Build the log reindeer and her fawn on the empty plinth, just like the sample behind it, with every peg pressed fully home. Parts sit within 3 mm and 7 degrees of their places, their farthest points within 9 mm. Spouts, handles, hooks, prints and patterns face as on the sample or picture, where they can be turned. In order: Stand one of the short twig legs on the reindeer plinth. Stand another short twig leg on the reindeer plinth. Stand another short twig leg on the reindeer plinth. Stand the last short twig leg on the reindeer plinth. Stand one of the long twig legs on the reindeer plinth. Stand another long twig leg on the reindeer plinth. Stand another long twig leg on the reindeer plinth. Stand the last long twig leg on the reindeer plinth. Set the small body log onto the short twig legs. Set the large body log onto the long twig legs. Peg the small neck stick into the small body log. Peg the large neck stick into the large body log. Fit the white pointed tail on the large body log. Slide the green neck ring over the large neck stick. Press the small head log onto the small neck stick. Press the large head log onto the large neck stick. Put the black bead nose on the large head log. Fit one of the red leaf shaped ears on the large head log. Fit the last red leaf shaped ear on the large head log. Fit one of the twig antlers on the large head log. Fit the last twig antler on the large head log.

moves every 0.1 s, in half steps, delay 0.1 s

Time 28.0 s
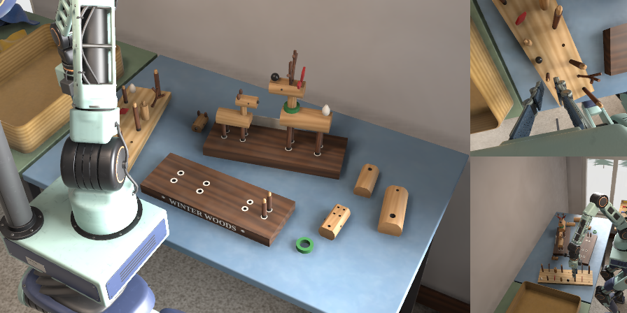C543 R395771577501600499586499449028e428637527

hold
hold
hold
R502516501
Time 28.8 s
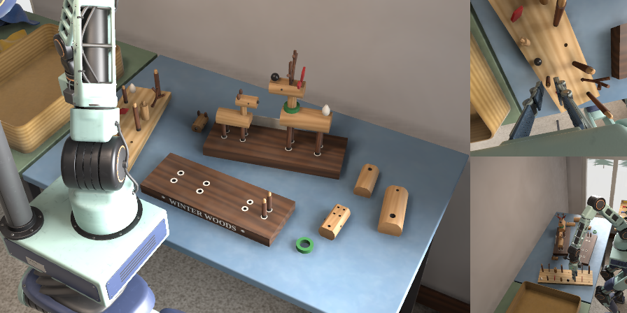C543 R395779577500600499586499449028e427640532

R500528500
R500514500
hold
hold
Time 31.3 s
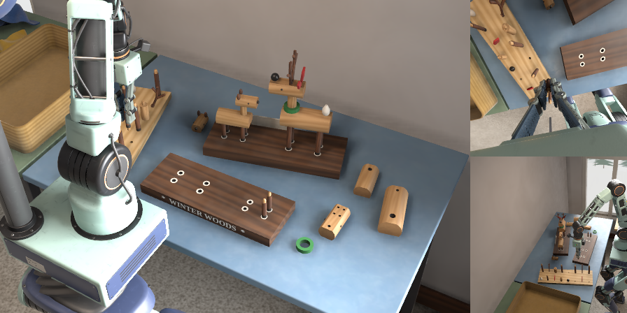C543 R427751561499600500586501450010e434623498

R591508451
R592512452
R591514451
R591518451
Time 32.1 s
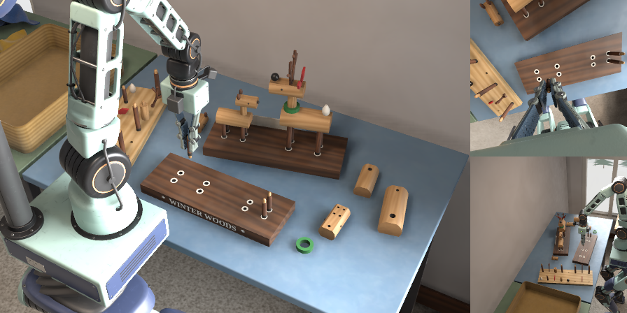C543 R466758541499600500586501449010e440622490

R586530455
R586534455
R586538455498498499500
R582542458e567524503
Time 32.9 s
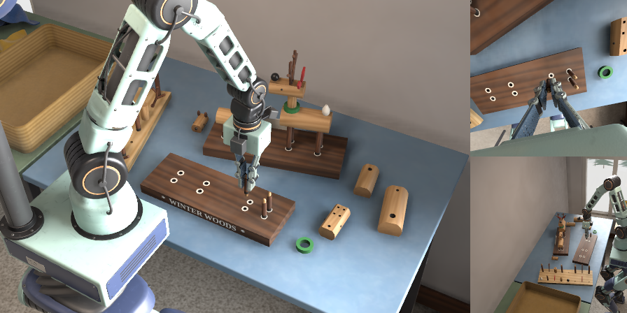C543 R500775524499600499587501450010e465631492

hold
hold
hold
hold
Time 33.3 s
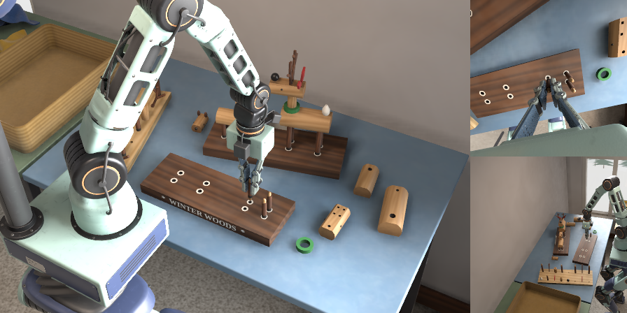C543 R501776523499600499587500450010e467632492

hold
R499506502
R499512502
R501514503
R500512500
R500510500
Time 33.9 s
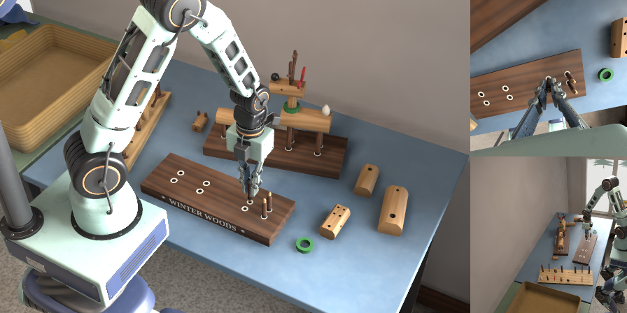C543 R501778523499600499587500450010e469633494

R500510500
hold
hold
hold
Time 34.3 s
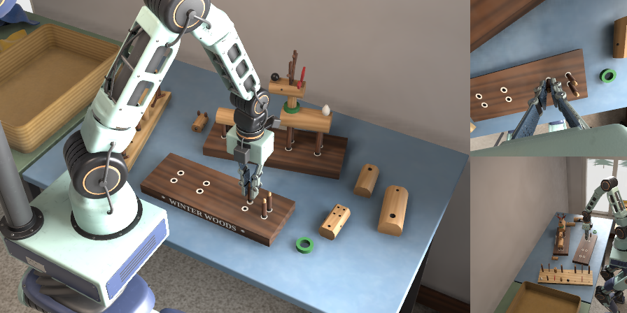C543 R501780523499600499587500450010e470634495

R500506500
R500512500
R500514500
R500514500
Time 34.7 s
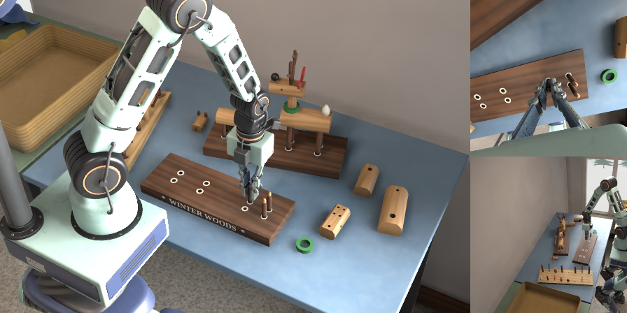C543 R501781523499600499587500450010e471635495

R500520500
R500522500
R500518500
hold
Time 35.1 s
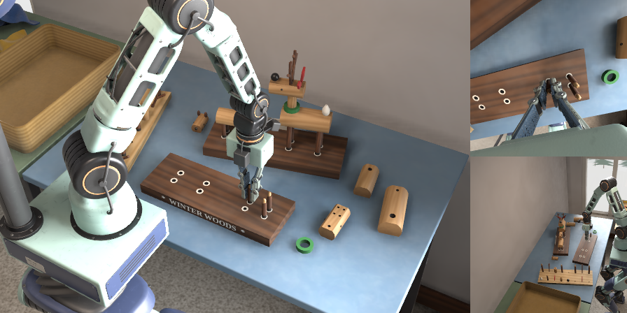C543 R501783523500600499587500450011e472635496

hold
R500508500
R500502500
R500500500
R500498500
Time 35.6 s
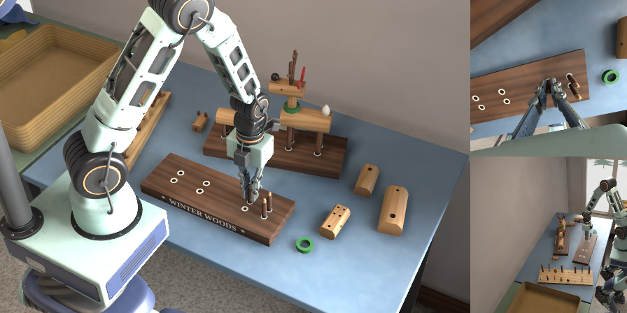C543 R501783523500600499587500450010e472636496

hold
hold
hold
R500500500500500500517
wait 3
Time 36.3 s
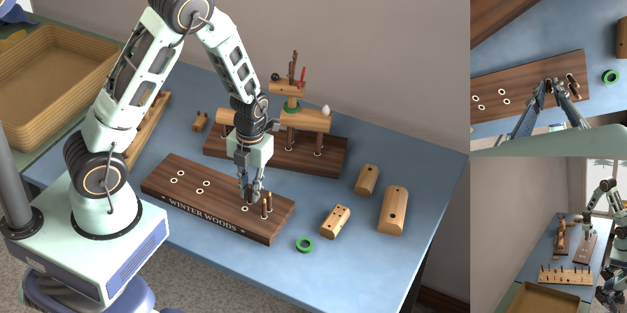C543 R501783523500600499587500450025e472635496

hold
hold
R501478498
R500454500
R495438504
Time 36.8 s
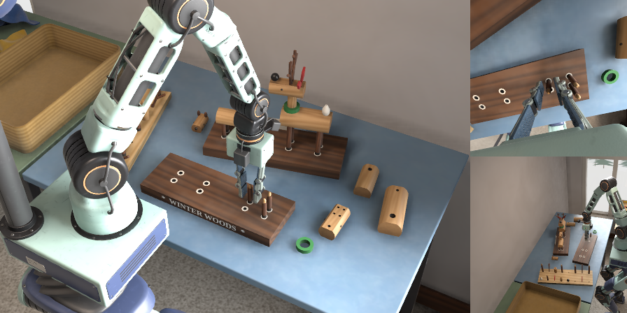C543 R501781523500600499587500450028e470634495

R491434511
R472444532
R454460556
R442472572
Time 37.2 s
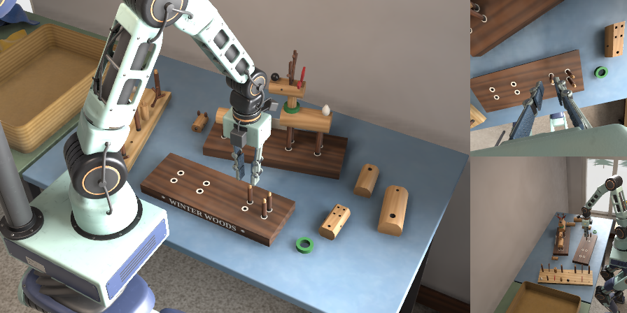C543 R498768527500600500587500450028e460628491

R435478579500502500500
R432484580
R431490582
R431494582
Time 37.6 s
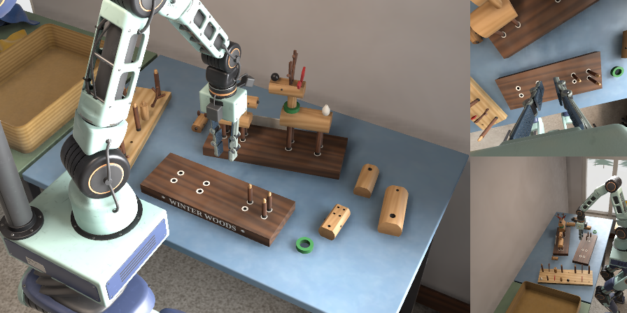C543 R484762543500600499586499450028e453627495

R434494581
R434496581
R431498582
R431500582
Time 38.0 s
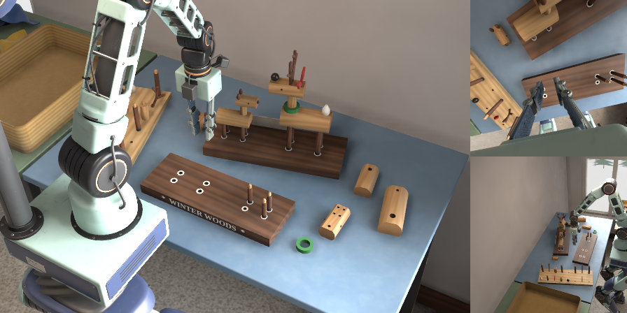C543 R469761560500600499586499450028e450628504

R433500578e498518544
R434502581
R433504583
R431504582502500501500
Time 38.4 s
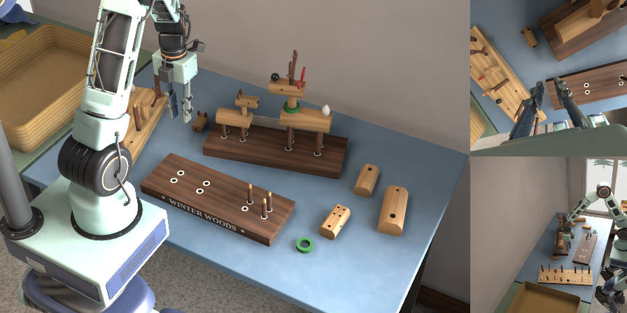C543 R454761578500600499586499450028e448632514

R431504582
R432506580
R434508581
R434510581
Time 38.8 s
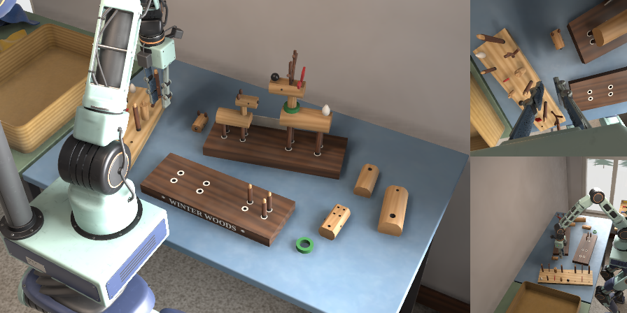C543 R439762595500600499586499450028e444639527

R431510582
R431512582
R433514578
R436520578
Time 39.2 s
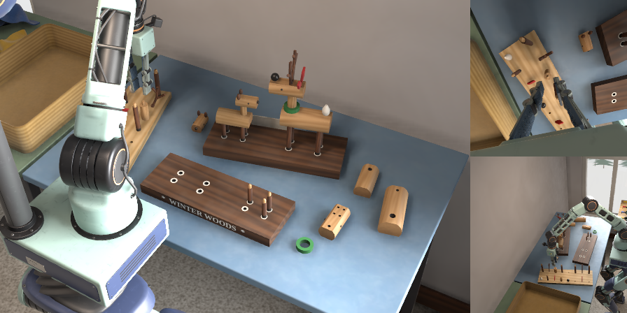C543 R424764613500600499586499450028e438649540

R439522573
R455526555
R469526537
R485516519
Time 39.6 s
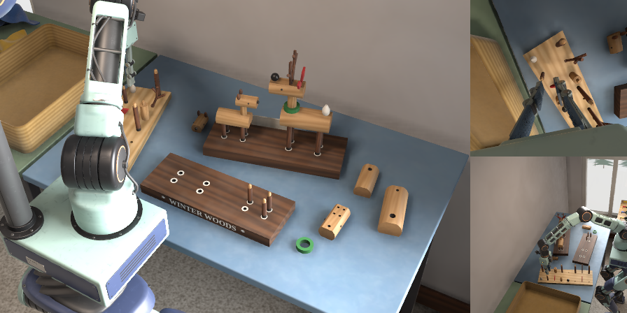C543 R411769628500600498587499450028e430663551

hold
R500498500
hold
R500502500
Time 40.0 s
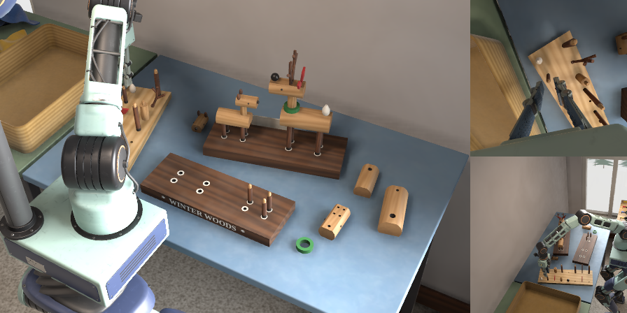C543 R409771630500600499587500450028e428666553

R500516500500502500500
R500534500
R500548500e505522510
R500550500e508524510
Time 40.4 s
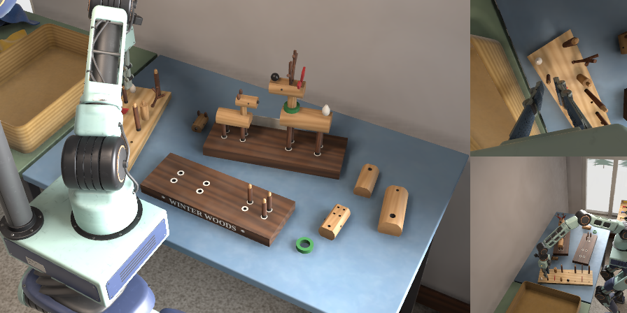C543 R409774630500600499586500449028e428667554

R500540500502500501500
R500528500
R501514498
R500504500
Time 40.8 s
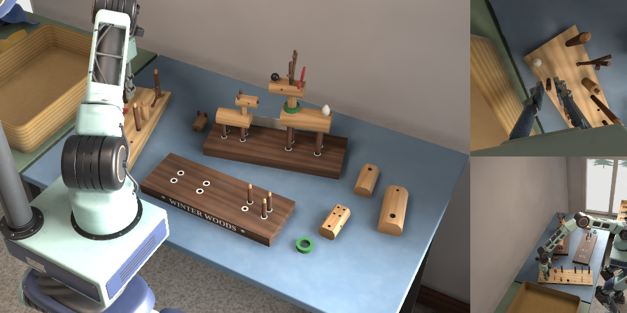C543 R409783630499600500586500449028e429672556

hold
R500498500500500500472
hold
hold
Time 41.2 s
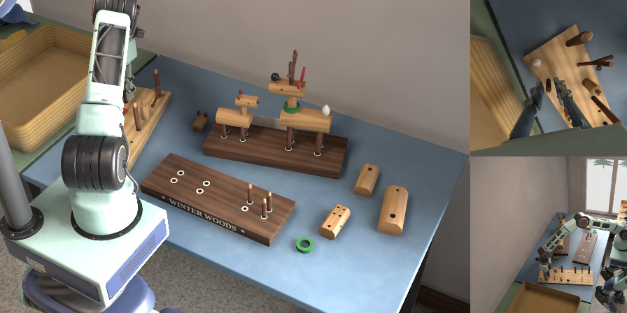C543 R409784630499600500586501449028e429672556

hold
hold
hold
hold
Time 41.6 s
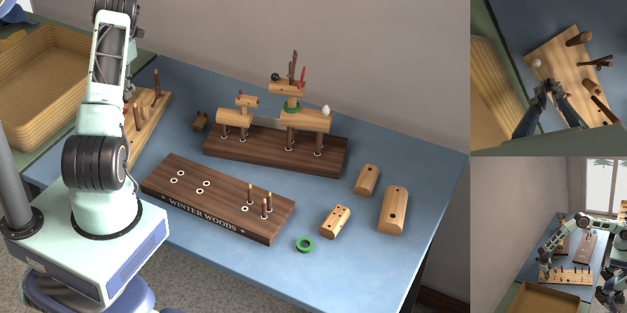C543 R409784630499600500586501449011e429672556

hold
R500478500
R503454499
R510430488
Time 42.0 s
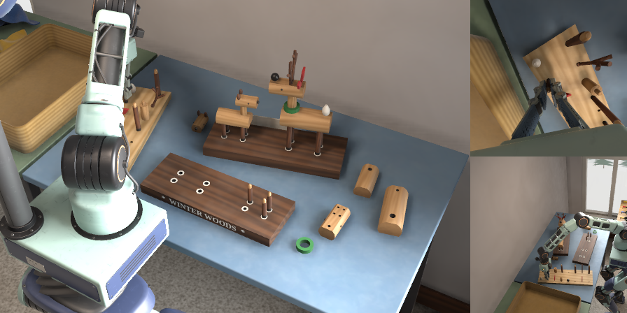C543 R409782630499600500586501449010e429671555

R522422474
R537428453
R548444436
R556458424
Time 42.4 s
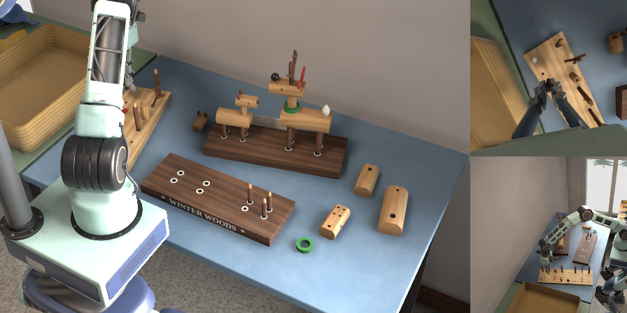C543 R414767625499600501586501449010e433658548

R561466420
R562476418
R562482418
R565488418
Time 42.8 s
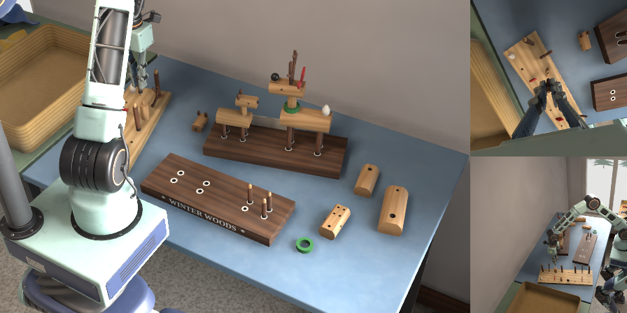C543 R427759608499600501586501449010e439643533

R565490418498498499500
R564494415
R563496417
R565498418
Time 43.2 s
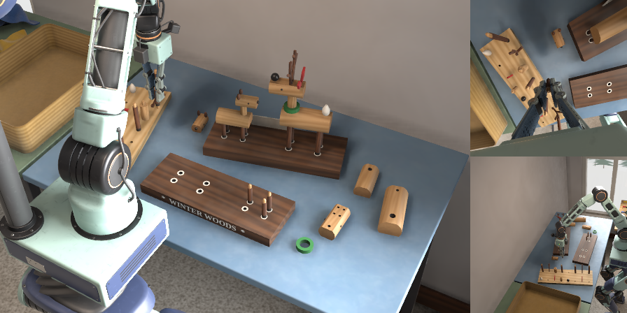C543 R441757590499600501586501450010e443634519

R566500416
R563502417
R563504417
R565506418
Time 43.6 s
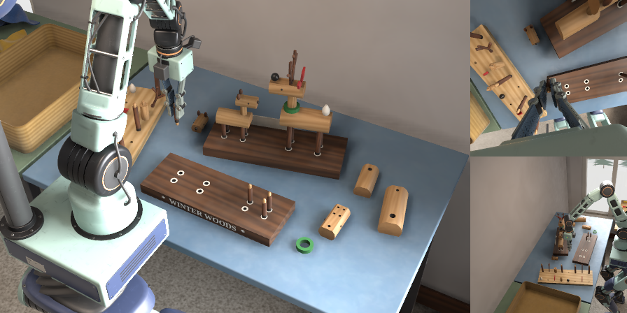C543 R455757571499600501586501450010e445628507

R563508417
R563510417
R565510418
R565512418
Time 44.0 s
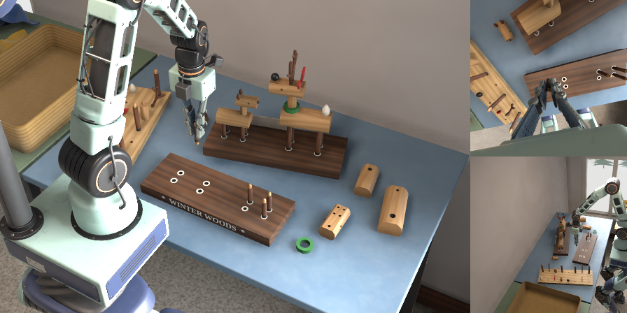C543 R469759554499600501586501450010e446625498

R565514418
R563518417
R562520418
R561522420e534506481
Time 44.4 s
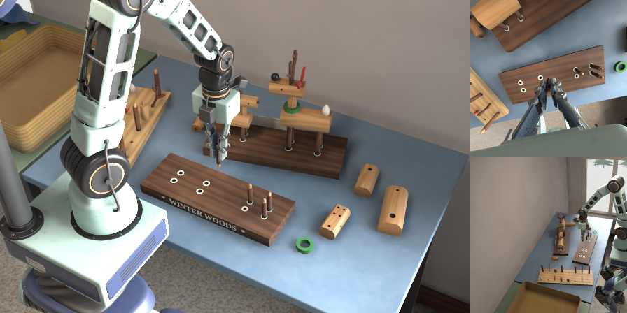C543 R484762536499600501586501450010e449625492

R557526425e538508482
R545532441e539514492
R530538460498498499500e539516502
R516544479e540518512
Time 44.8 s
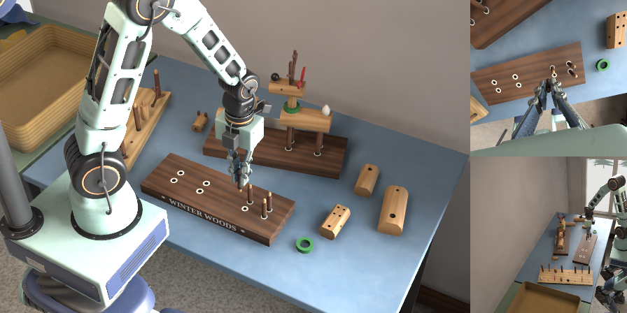C543 R496768520499600501586501450010e457626488

R504544493498500499500e536520518
R500528500
R499508502
hold
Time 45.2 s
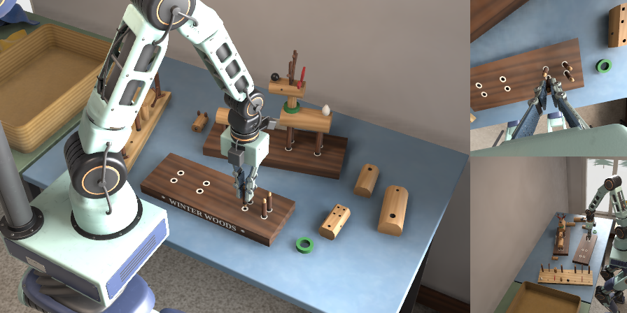C543 R498776517499600500587501450010e464630491

hold
R500506500
R499512502
R501514503
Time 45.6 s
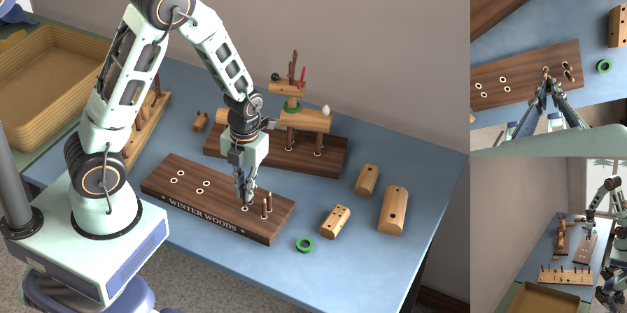C543 R498776517499600500587500450010e465630491

R500512500
R500510500
R500510500
hold
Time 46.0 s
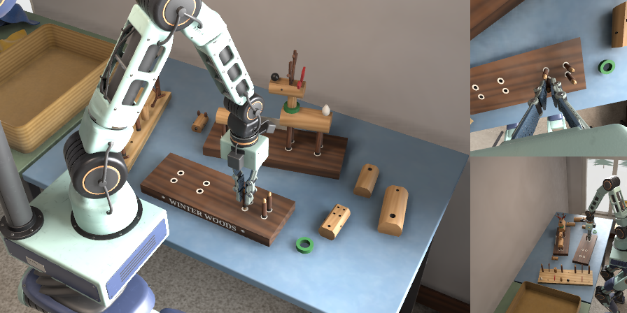C543 R498779518499600500587500450010e467632492

hold
hold
R500506500
R498512499
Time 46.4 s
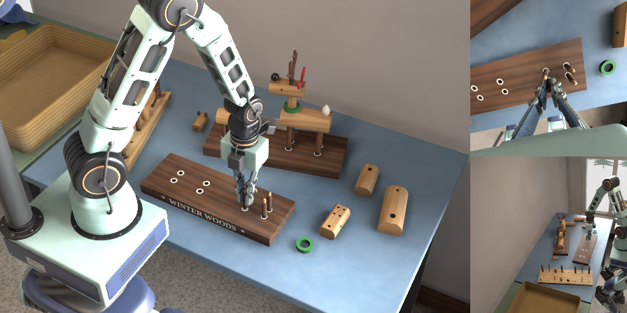C543 R498780518500600500587500450010e467632493

R500514500
R500514500
R500518500
R498522499
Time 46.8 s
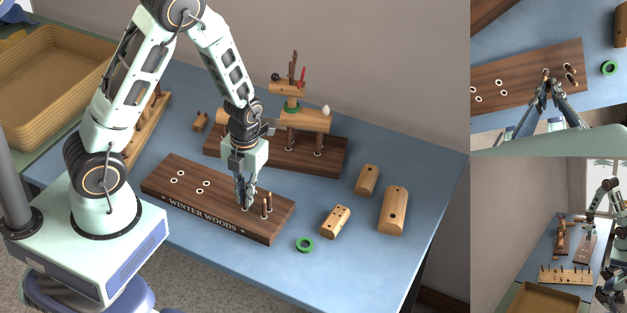C543 R498781518500600500587500450011e469633494

hold
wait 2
R500508500
R500502500
R500500500
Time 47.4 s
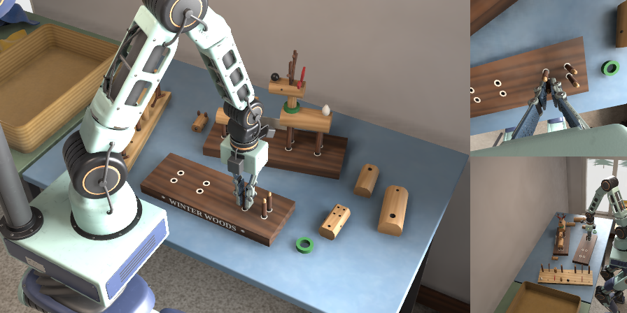C543 R498783518500600500587500450010e469634494

R500498500
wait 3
R500500500500500500517
hold
hold
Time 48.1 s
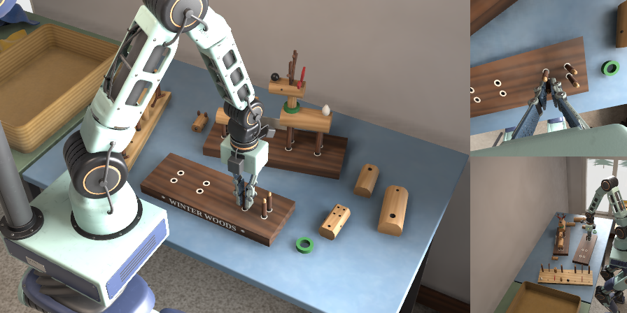C543 R498783518500600500587500450011e469633494

hold
hold
hold
R500478500
